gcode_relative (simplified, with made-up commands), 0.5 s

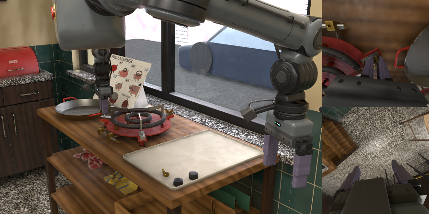R 336 -519 1117, 0 0 -100, 0 -100 0, 94. L 119 591 934, 0 0 -100, -18 98 0, 16. Base. Camera -124 -1126 1484, 28 91 -30, 95 -30 -1

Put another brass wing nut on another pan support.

T2 G91 G1 X0.1 Y-0.2 Z-10.0 A0.0 B0.0 C0.0 S0.0
